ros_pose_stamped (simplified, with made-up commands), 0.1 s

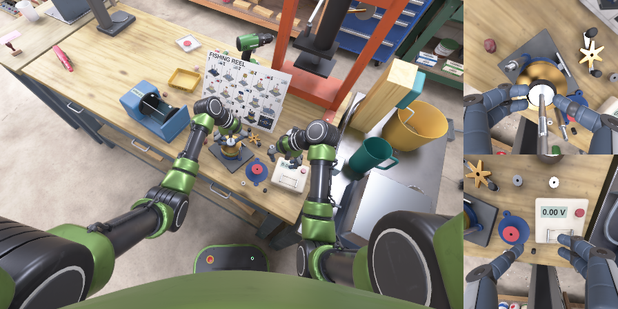R 457 -206 1039, 0 0 -100, -31 -95 0, 53, tips 0 -36 146, 12 34 146, -12 34 146. L 573 -9 999, 0 -2 -100, 3 -100 2, 32, tips 0 25 129, 12 -24 130, -12 -24 130. Base. Camera 98 -2 1802, 46 -1 -89, -2 -100 0
right_pose: {position: {x: 0.4574, y: -0.2060, z: 1.0393}, orientation: {x: 0.988, y: -0.156, z: -0.001, w: 0.002}}
right_gripper: {position: 0.0531}
right_thumb: {thumb_x: 0.0000, thumb_y: -0.0359, thumb_z: 0.1456}
right_index: {index_x: 0.0115, index_y: 0.0343, index_z: 0.1463}
right_middle: {middle_x: -0.0115, middle_y: 0.0343, middle_z: 0.1461}
left_pose: {position: {x: 0.5727, y: -0.0090, z: 0.9989}, orientation: {x: 1.000, y: 0.013, z: 0.000, w: 0.008}}
left_gripper: {position: 0.0319}
left_thumb: {thumb_x: 0.0000, thumb_y: 0.0252, thumb_z: 0.1293}
left_index: {index_x: 0.0115, index_y: -0.0238, index_z: 0.1304}
left_middle: {middle_x: -0.0115, middle_y: -0.0239, middle_z: 0.1304}
base: {forward: 0.0000, left: 0.0000, turn_left: 0.000}

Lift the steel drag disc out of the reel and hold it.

right_pose: {position: {x: 0.4573, y: -0.2060, z: 1.0394}, orientation: {x: 0.988, y: -0.156, z: -0.001, w: 0.002}}
right_gripper: {position: 0.0529}
right_thumb: {thumb_x: 0.0000, thumb_y: -0.0358, thumb_z: 0.1457}
right_index: {index_x: 0.0115, index_y: 0.0346, index_z: 0.1463}
right_middle: {middle_x: -0.0115, middle_y: 0.0355, middle_z: 0.1462}
left_pose: {position: {x: 0.5727, y: -0.0094, z: 0.9975}, orientation: {x: 1.000, y: 0.013, z: 0.000, w: 0.008}}
left_gripper: {position: 0.0322}
left_thumb: {thumb_x: 0.0000, thumb_y: 0.0253, thumb_z: 0.1298}
left_index: {index_x: 0.0115, index_y: -0.0241, index_z: 0.1305}
left_middle: {middle_x: -0.0115, middle_y: -0.0242, middle_z: 0.1305}
base: {forward: -0.0001, left: -0.0002, turn_left: 0.000}
